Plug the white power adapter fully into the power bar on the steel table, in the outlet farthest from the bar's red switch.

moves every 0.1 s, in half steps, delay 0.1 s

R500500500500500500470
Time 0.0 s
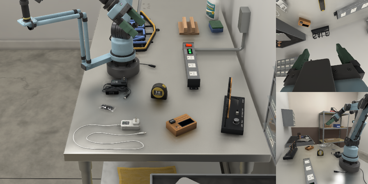C533 R501681637572566479530499595094

R499504494
R496512486500498500500
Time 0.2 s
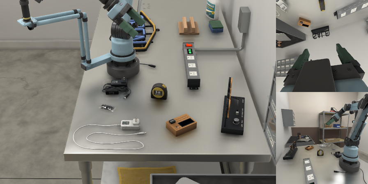C533 R501681636572566479530499595094

R492526471500496502500
R486540454501494504500
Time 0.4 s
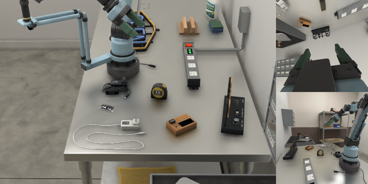C533 R500683634572566480528499596071

R482554440501492504500
R479564432501492504500
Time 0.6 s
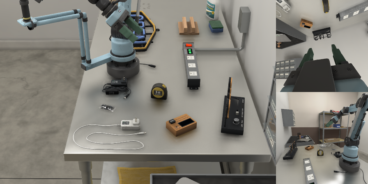C533 R499688628572567482526499597064

R479572432499492504500
R479576434499492504500
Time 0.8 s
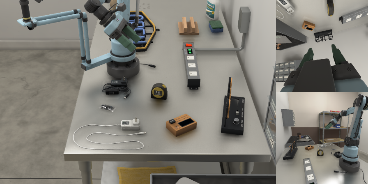C533 R496695621571568484523499597064

R479578436499492504500
R481580438501492504500
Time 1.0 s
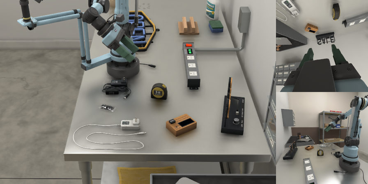C533 R494703615571569486520500598064

R482582442501492506500
R482582444501492506500
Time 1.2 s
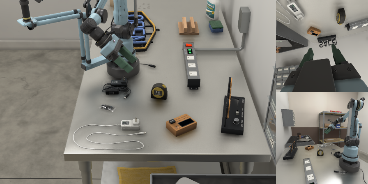C533 R493711609571570488517499599064

R482584446499492504500
R482586446499492504500
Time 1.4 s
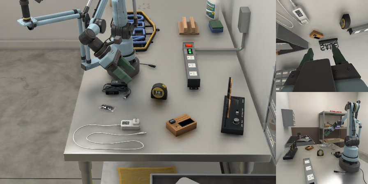C533 R491720603570571490514500599064

R483586450501492504500
R483588452501492506500
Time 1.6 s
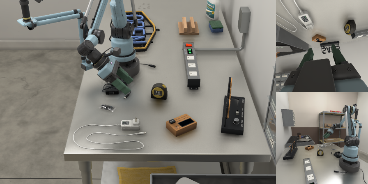C533 R489728598569572492511500599064

R486588456501492506500
R489582461499492504500
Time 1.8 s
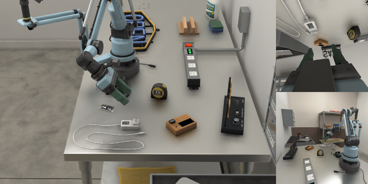C533 R488737594568573495508500600064

R490566471499492504500
R493546481
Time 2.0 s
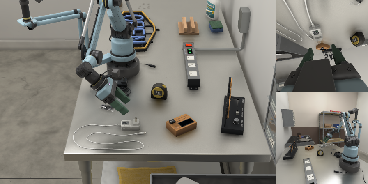C533 R487744591568574496505500600064

R497526490500498502500
hold
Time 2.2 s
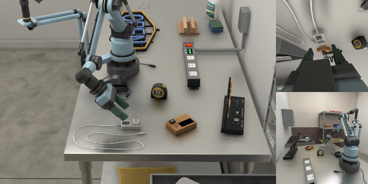C533 R486748589567574497504500600064

hold
hold
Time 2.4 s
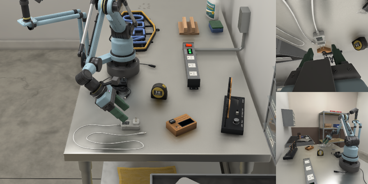C533 R486748589567574497504500600064

hold
R500500500
R504502499499498494500
R508506499500498488500
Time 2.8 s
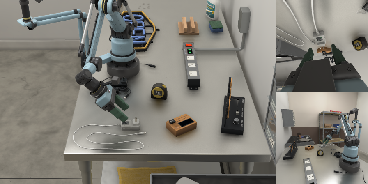C533 R487748589568573497504500600064

R516512496499498478500
R522518495500498470500
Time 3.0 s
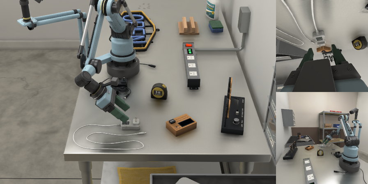C533 R488749589572569498503500600064

R524520497499498466500
R522522497500498468500
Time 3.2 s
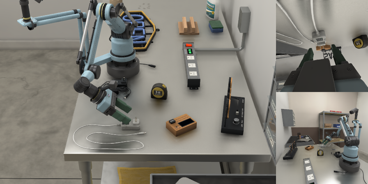C533 R490751589580560498502500600064

R516528498499500476500
R510534499500500486500
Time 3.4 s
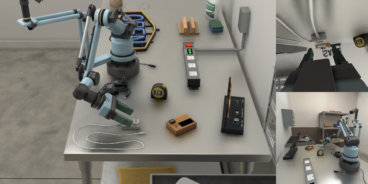C533 R492754588585552498502500600064

R504530499
R502522500
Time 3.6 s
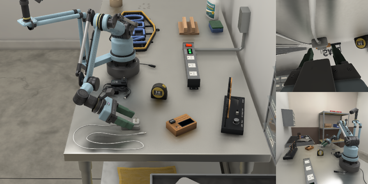C533 R493757588587550498502500600064

R500512500
hold
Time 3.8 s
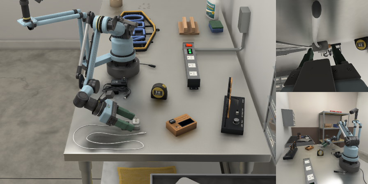C533 R493758588587550498502500600064

hold
R500500500500500500460
R500500500500500500460
R500500500500500500460
hold
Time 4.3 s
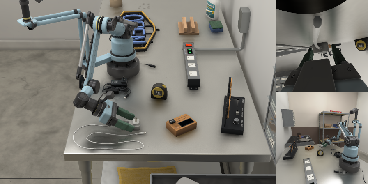C533 R493758588587550498502500600064

hold
R500500500500500500460
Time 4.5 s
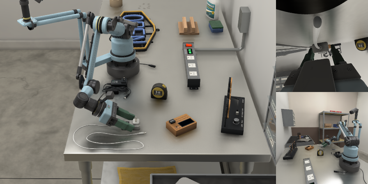C533 R493759588587550498502500600044

R500500500500500500490
R500500500500500500490
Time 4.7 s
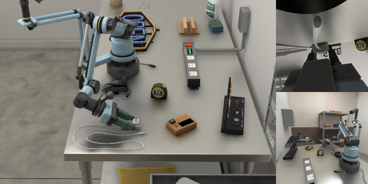C533 R493759588587550498502500600041

R500500500500500500490
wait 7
R500496500500500502500
R500490500501500504500
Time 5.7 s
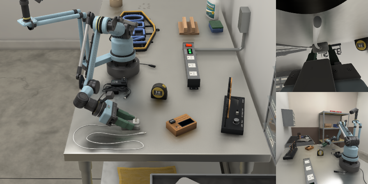C533 R493758588586550498502500600041

R500484500501502510500
R500482502503504520500
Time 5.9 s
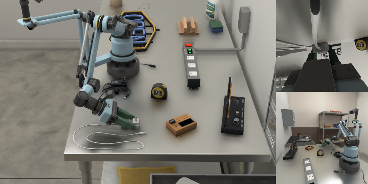C533 R493757588585553498503499600041

R503480504506504527500
R503480504507506535500
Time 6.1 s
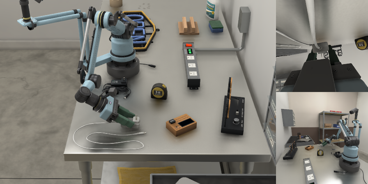C533 R493755589580560498504498600041

R503478504507506537500
R505476505507506539500
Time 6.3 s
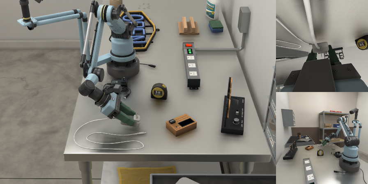C533 R493753589571570498507496600041

R507474505507506537500
R507472505505508538500
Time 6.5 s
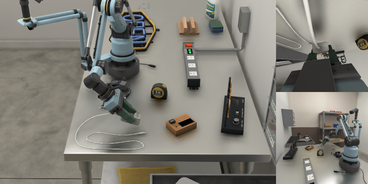C533 R494750590561579499509495599041

R507472505505508538500
R511474505507508539500
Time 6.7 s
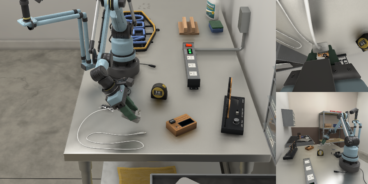C533 R494748590550587498513494599041

R513474504509506539500
R515474504507506537500
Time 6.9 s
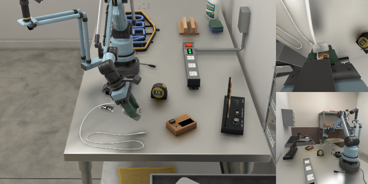C533 R496745591538593500516493598041

R515476504507506537500
R515478504507506537500
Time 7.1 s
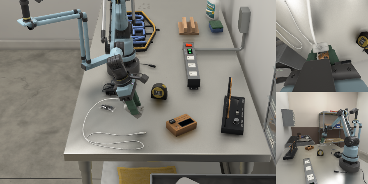C533 R497743591525597502519493598041

R515482504507506537500
R513486504507508539500
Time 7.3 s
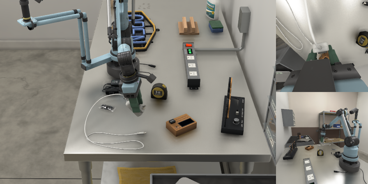C533 R499741591513599504522493597041

R511494505507508539500
R509502505507506539500
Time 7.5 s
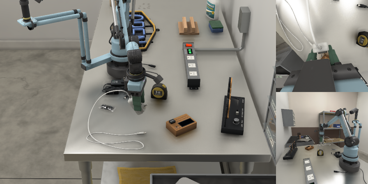C533 R500740592499600506526494596041

R503512508507506537500
R495520511507506537500
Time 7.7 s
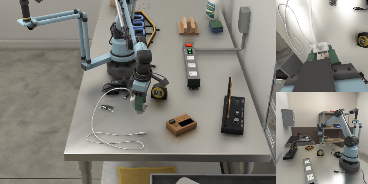C533 R500741592486599509528495596041

R486534514507506537500
R478544515507506537500
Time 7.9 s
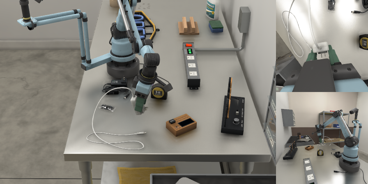C533 R499744594474596512531497595041

R472554516507506535500
R472558516506506531500
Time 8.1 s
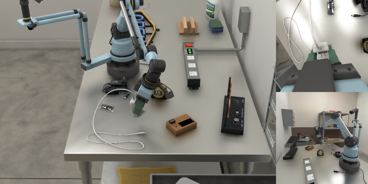C533 R496749595462591514533499594041

R479548511505504522500
R487534508504502512500
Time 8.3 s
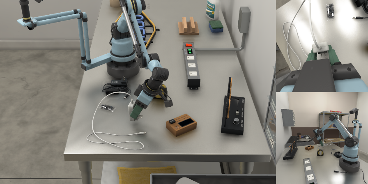C533 R494754597455588517535500594041

R492520503
R498512500
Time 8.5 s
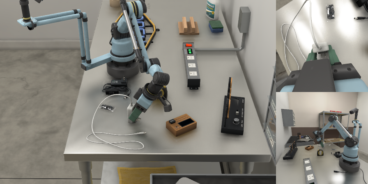C533 R493757597453587518535500594041

hold
hold
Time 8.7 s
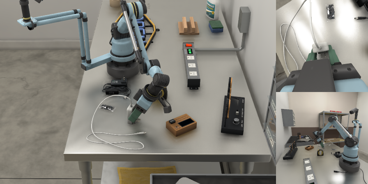C533 R493757597453586518535499594041

R500500500500500500500
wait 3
R500500500500500500524
hold
hold
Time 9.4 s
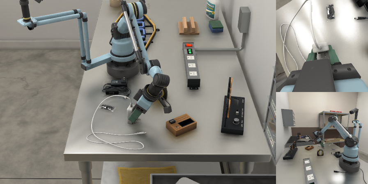C533 R493757597453586518535499594041

hold
hold
